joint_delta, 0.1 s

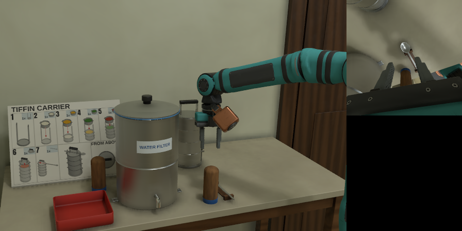R joints -31 -1 109 4 77 -143, 528 302 146, -11 2 -99, -13 -99 0, 48. Base. Camera -800 772 679, 93 -23 -29, -24 -97 2

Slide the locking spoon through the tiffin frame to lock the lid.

R492512553493456366500 B500500500
